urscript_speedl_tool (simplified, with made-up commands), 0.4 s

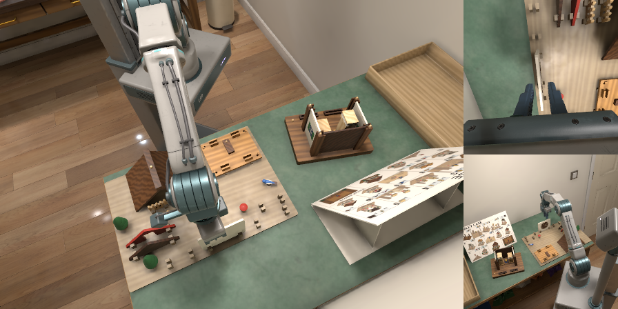R -88 662 182, 0 100 0, -40 0 92, 23. Base. Camera 841, -5 87 49, 100 6 0

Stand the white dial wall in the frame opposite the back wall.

speedl(in_tool([0.027, -0.005, 0.045, 0.00, 0.00, 0.00]), a=5)
rq_move(201)
set_base([0.000, 0.000, 0.000])
